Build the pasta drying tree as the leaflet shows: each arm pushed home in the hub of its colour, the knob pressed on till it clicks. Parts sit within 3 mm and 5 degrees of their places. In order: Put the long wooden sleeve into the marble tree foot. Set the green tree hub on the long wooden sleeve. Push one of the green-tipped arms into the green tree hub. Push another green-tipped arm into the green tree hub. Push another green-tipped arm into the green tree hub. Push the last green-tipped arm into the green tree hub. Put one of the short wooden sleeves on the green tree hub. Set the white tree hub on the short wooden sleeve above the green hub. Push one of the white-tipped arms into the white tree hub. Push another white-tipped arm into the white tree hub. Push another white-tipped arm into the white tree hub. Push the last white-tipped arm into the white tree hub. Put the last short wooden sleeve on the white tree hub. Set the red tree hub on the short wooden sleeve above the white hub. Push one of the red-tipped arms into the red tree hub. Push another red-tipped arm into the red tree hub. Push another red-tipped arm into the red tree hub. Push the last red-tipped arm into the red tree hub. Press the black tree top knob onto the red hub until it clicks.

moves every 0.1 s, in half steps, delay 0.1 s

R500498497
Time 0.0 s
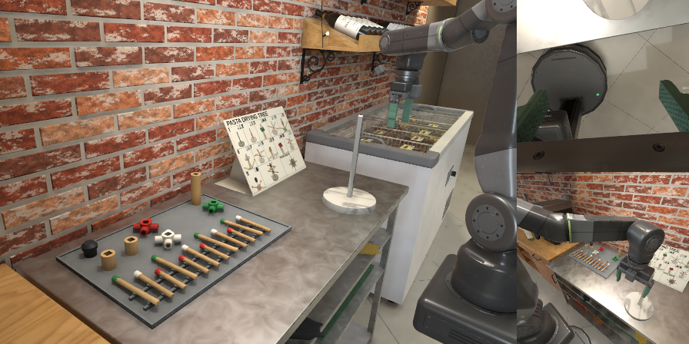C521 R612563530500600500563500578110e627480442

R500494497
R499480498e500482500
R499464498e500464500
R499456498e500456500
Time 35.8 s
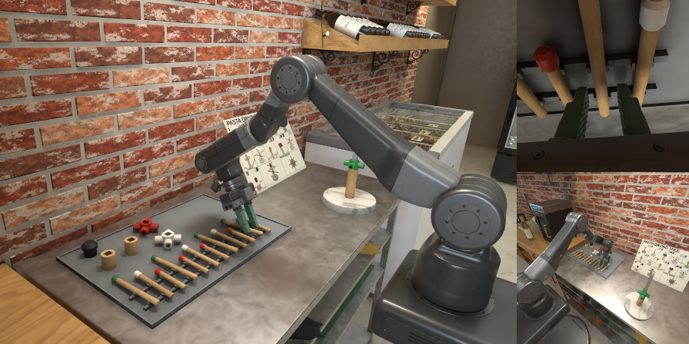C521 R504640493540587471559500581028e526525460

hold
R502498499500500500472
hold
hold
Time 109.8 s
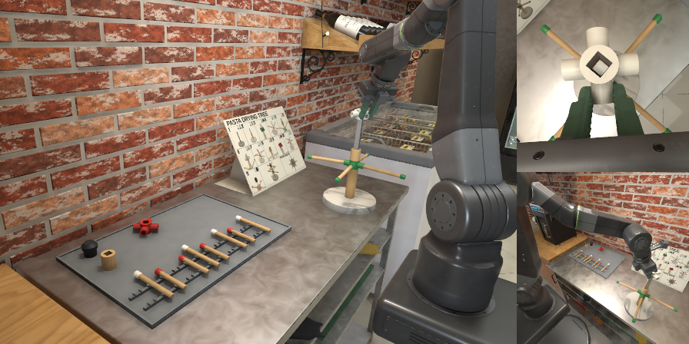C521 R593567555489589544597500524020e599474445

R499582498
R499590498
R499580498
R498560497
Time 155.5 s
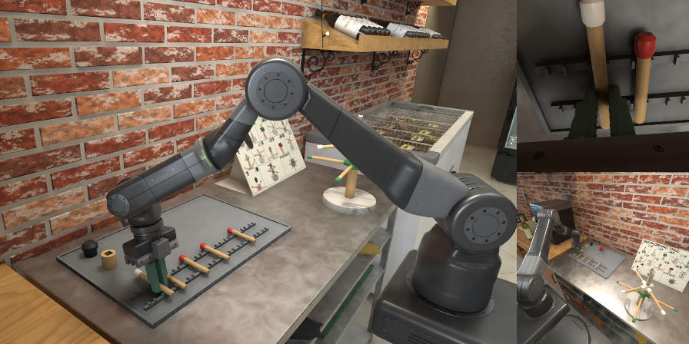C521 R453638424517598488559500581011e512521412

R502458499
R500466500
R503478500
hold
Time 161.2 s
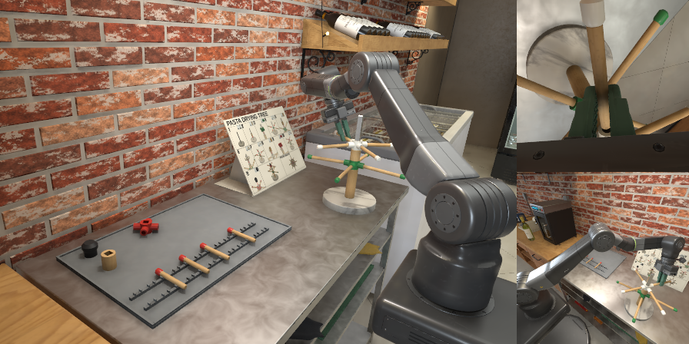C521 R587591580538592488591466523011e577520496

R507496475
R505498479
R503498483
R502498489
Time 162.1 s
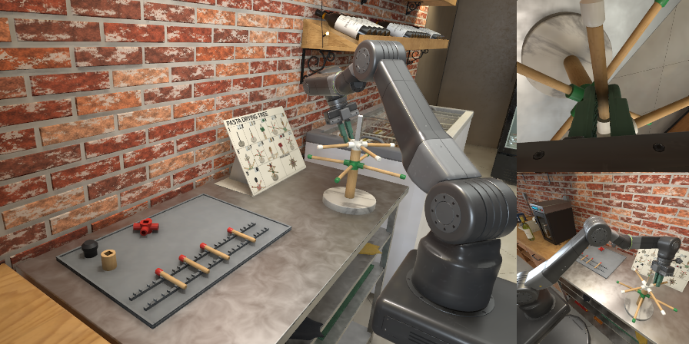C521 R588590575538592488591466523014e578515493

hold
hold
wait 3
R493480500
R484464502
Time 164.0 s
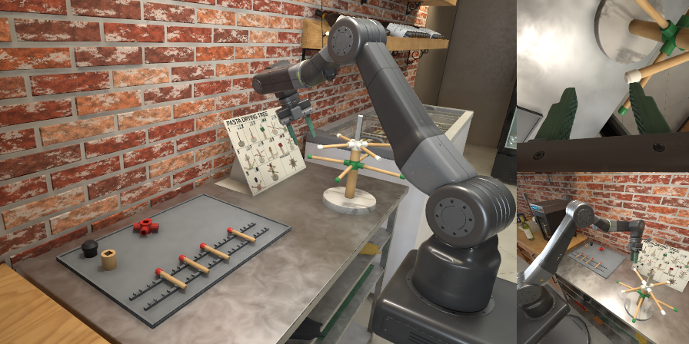C521 R543585549544590499589457515052e557503472

R402526420509490496500
R402524420510490497500
R402526420510488500500
R404528422511486502500
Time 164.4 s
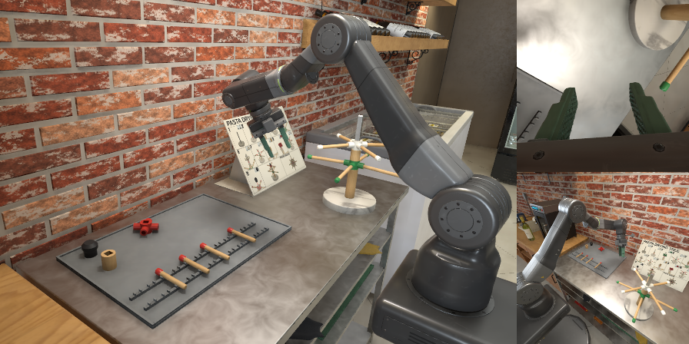C521 R521591533547588509586452519052e546503461

R404528422512486503500
R402528420512488506500
R402528420513488508500
R402526420513486511500
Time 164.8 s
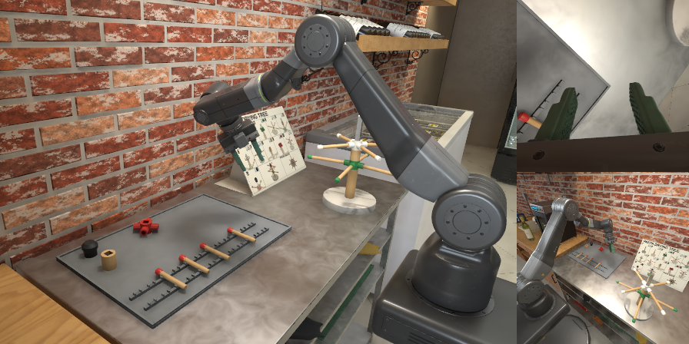C521 R500597516544588521585452523052e536504449

R401526421512486513500
R401528421513486515500
R400530420513486518500
R401528418511488519500
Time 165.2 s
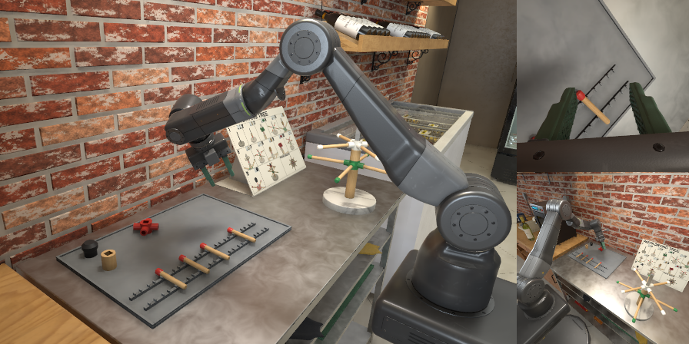C521 R478603499534588534586457527052e527507437

R402528420511488522500
R400530420511488522500
R400530420509488523500
R400530420507486527500
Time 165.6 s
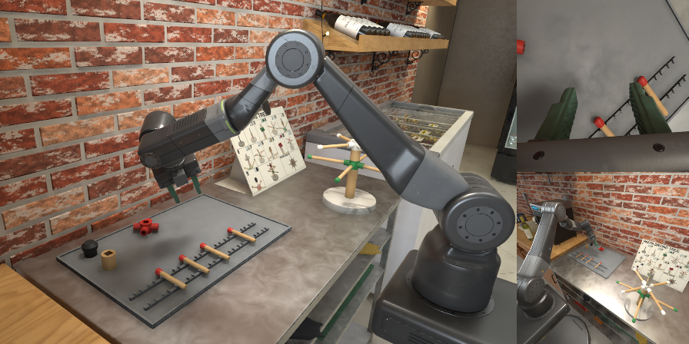C521 R456610481517588544589467532052e520512426

R400530420506486528500
R400530420506488528500
R405534423503490528500
R414534429503490528500
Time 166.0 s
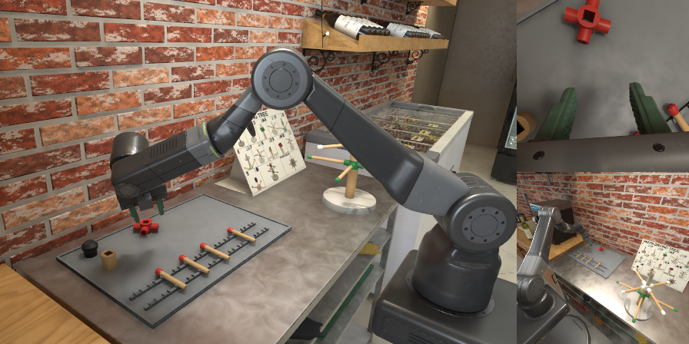C521 R434617463497587549591482538052e513520415

R430534442500490524500
R445530456500492520500
R466522473499496513500
R481514484500498507500
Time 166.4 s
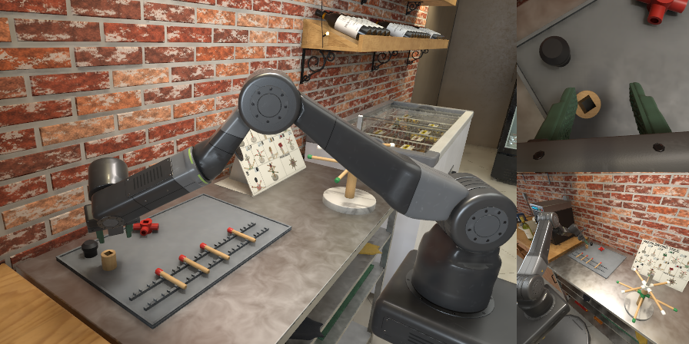C521 R418625450479585549590497544052e508529408

R493506493
R500500500
hold
hold
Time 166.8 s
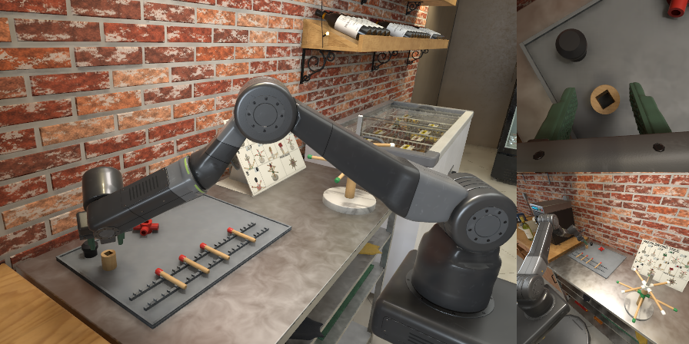C521 R415627448476584549589499545052e507531407

hold
hold
R504496502
R505496504
R505498504
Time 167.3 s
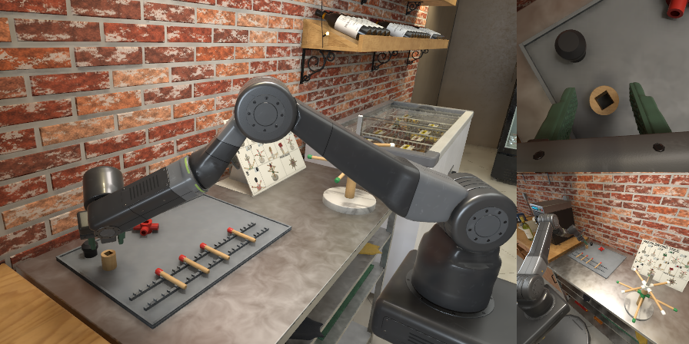C521 R415627448476584549589499545052e507531407

R504498502
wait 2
R503512500
R500526500
R500540500
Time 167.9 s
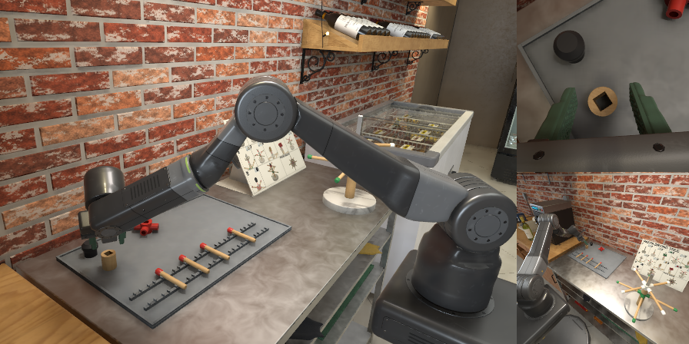C521 R415628448476584549589499545052e507531407

R502542499
R503538500
R503528500
R503514500
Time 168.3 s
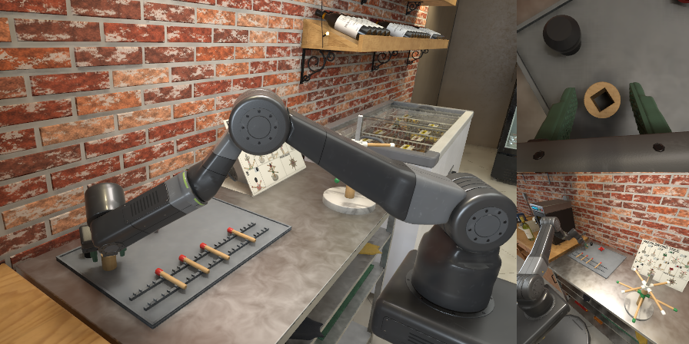C521 R415637448476584549589499545052e505537407

hold
hold
R503498500498500501460
R503498500498500501460
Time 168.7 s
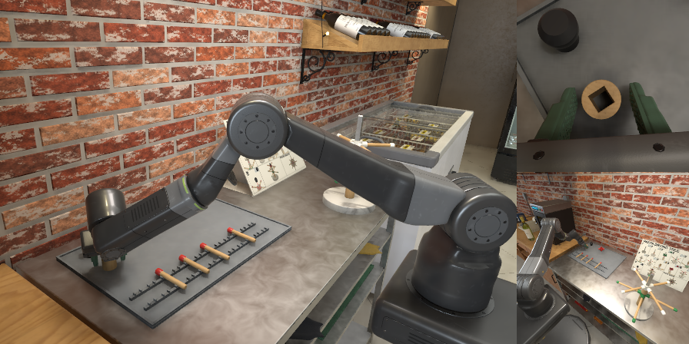C521 R415639448476584549589500545052e504538407

R503498500500500500460
hold
R503498500501500502461
hold
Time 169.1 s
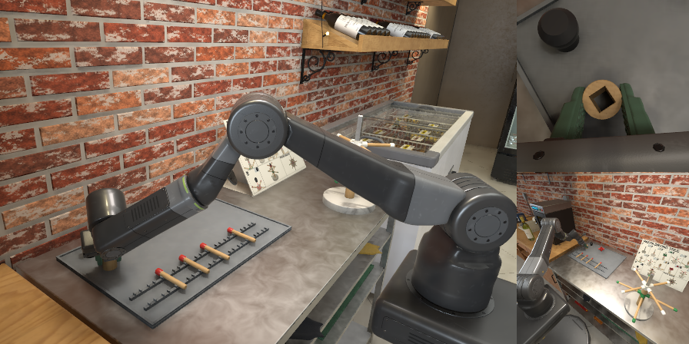C521 R415639448476584549589500545033e504538407

R503496500500500500500
R503484500
R503470500
R503458500
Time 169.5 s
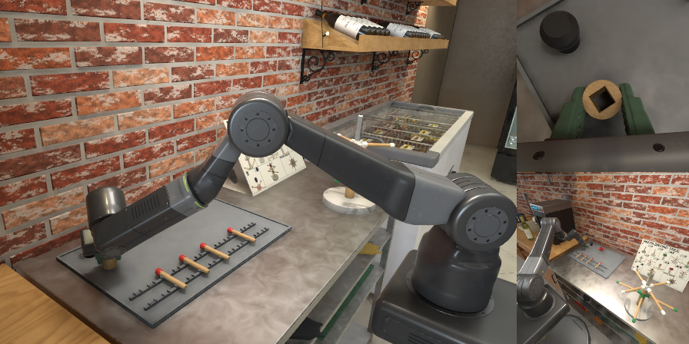C521 R415637448475584549589500545033e504538407

R502456499
R502466499
R503478500
hold
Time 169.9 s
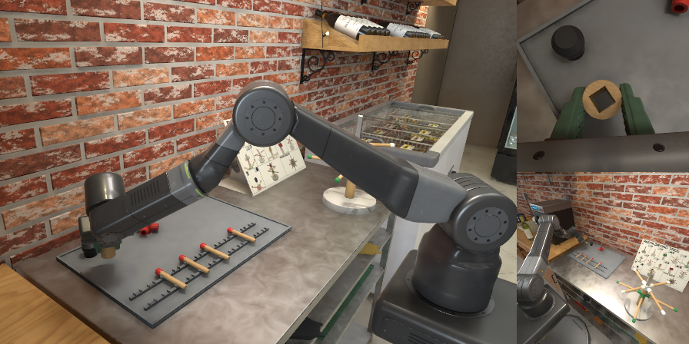C521 R415630448475584549589500545033e506533407

R503494500
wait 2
R517486510499502498500
R534472523499506496500
R558456539500512493500
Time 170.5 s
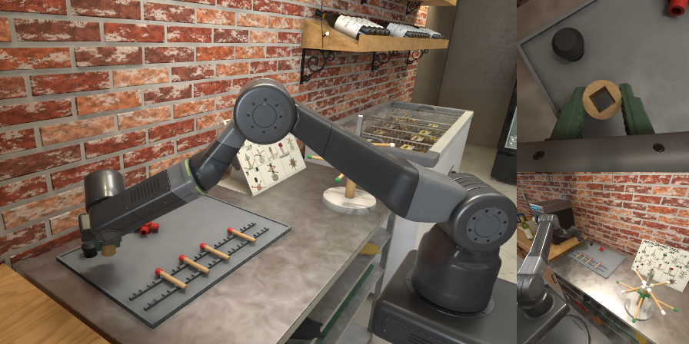C521 R416628449476584549590499544033e507531407

R578448550501518487500
R595442559499522486500
R604444565499524486500
R608446570499524486500
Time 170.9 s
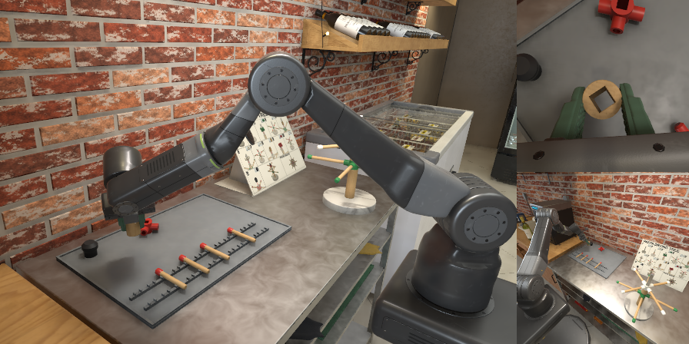C521 R431618459488585551594493534033e514519412

R608448570499524486500
R609448569499524486500
R609448569501524487500
R609448569500524490500
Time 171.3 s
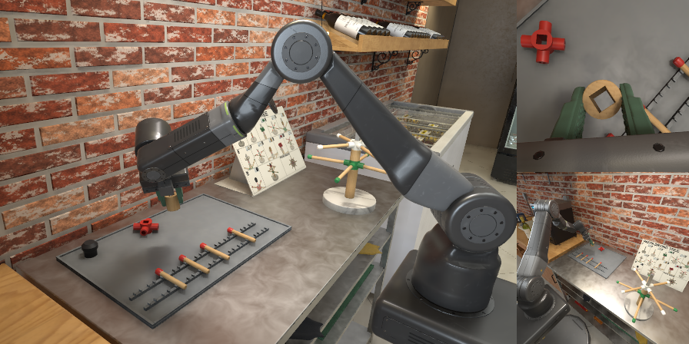C521 R454607474506586551597484517033e523506420

R609450569500526490500
R608450567499526491500
R608450567500526493500
R608450567501526494500
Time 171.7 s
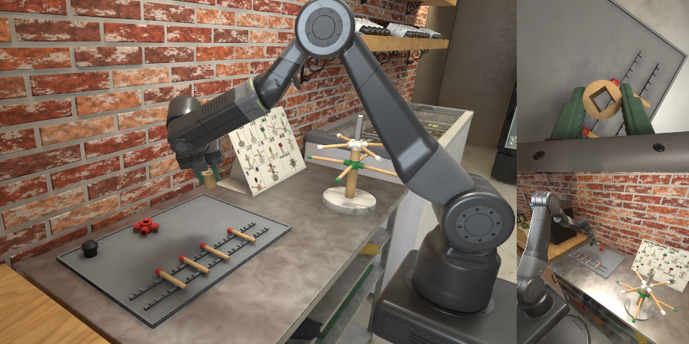C521 R476597488520585548597477500033e534497427

R608450567501526494500
R607450566501526494500
R607450566500528497500
R607450566503528500500
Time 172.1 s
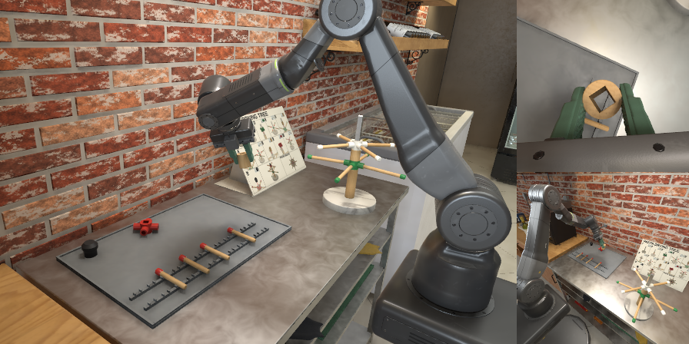C521 R502585504533584542594473479033e549488436

R607450566504528499500
R606452564504528499500
R603452564504526502500
R604450565507526503500
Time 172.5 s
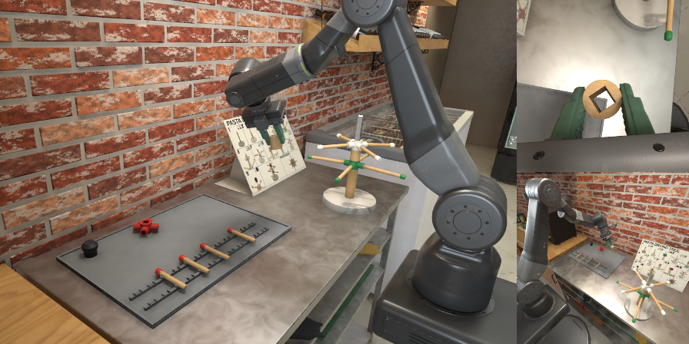C521 R522576517540584537589474462033e557484440

R606450564508528504500
R605452562508528504500
R605454562511526505500
R604454565511526505500
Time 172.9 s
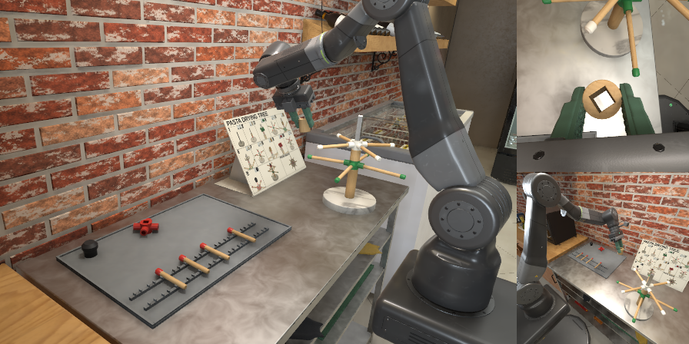C521 R544566531544584532580479444033e568481445

R606454564511526505500
R606456564512526506500
R605458562515526507500
R602466562515524507500
